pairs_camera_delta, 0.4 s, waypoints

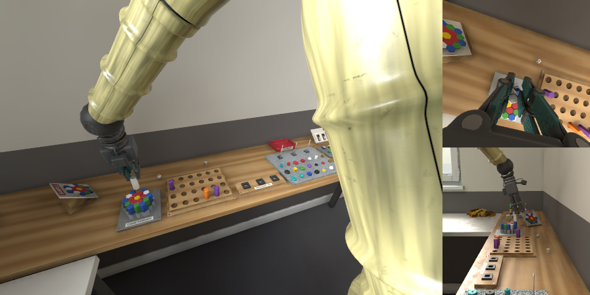R -306 82 574, -9 66 75, 95 -17 27, 17. Camera 511, 0 -85 -53

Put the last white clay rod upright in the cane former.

position x=+1 y=+5 z=+2 rotation rx=+0.0 ry=+0.0 rz=+0.1 grip=-4
